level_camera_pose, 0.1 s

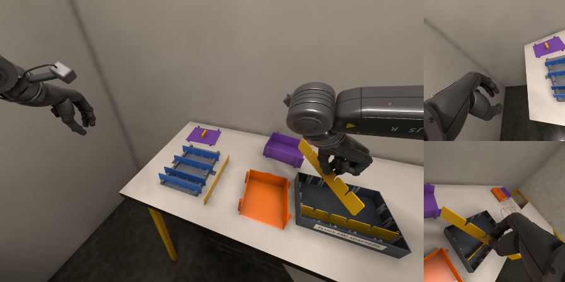R 296 306 280, 12 99 1, 99 -12 7, 0, tips 15 41 123, 23 52 126, 7 52 125, -10 40 61, -21 38 55. L -351 225 376, -1 99 10, 15 10 -98, 23, tips 15 -28 124, 24 -65 125, 6 -65 125, -10 -40 66, -22 -39 60. Base. Camera 497, -1 60 80, 100 1 0
R574576320512599501599488507000t500500500i500500500m500500500r500500500l500500500 L412556344499599510515510402023t500500500i500500500m500500500r500500500l500500500 B500500500

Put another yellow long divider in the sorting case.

R577578320512599497597488478000t506535479i495479489m498482489l501500500 Li499500500l501500500
